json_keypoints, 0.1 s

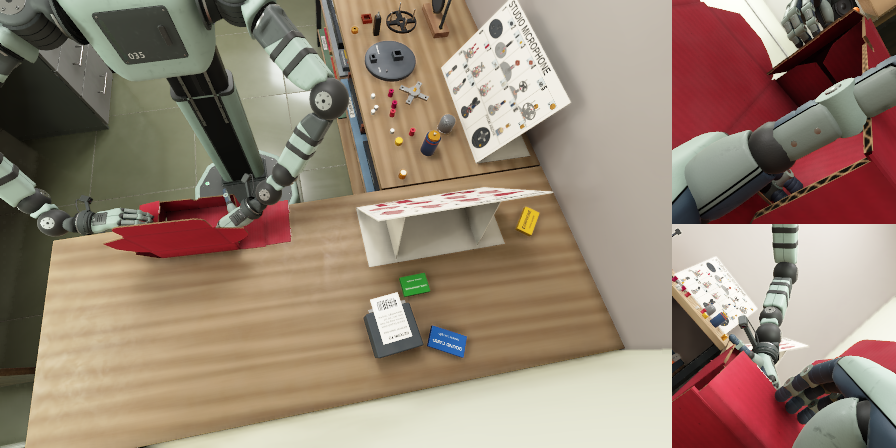R 391 -173 872, 6 66 -75, 7 74 67, 53, tips 13 7 105, 18 72 105, 3 72 105, -10 72 102. L 430 37 814, -3 -40 -92, -52 79 -32, 44, tips 100 5 38, 18 -52 105, 3 -51 105, -13 -54 102. Base. Camera 830 279 1754, -36 8 -93, 19 98 2
{"right": {"points": [383.5, -253.0, 961.9, 388.3, -200.5, 848.2, 393.4, -146.4, 896.7], "thumb": [12.9, 6.5, 104.9], "index": [17.7, 71.9, 105.5], "middle": [3.4, 72.1, 104.8], "ring": [-10.2, 71.9, 102.2]}, "left": {"points": [434.1, 84.7, 923.8, 413.7, 62.4, 803.3, 447.0, 11.7, 824.1], "thumb": [99.7, 5.2, 37.8], "index": [17.9, -52.3, 105.3], "middle": [2.9, -50.6, 105.0], "ring": [-12.9, -54.3, 101.9]}, "base": [0.0, 0.0, 0.000]}

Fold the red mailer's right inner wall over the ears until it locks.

{"right": {"points": [387.1, -225.6, 975.9, 389.7, -192.2, 855.1, 395.6, -131.3, 893.7], "thumb": [12.8, 7.3, 105.1], "index": [17.7, 71.6, 104.6], "ring": [-10.3, 71.6, 102.2]}, "left": {"points": [432.5, 86.4, 915.3, 413.2, 63.7, 794.8, 446.0, 13.7, 815.6], "thumb": [99.2, 4.4, 40.8], "index": [17.2, -51.9, 105.1], "middle": [3.0, -50.8, 105.3], "ring": [-13.9, -55.3, 101.9]}}
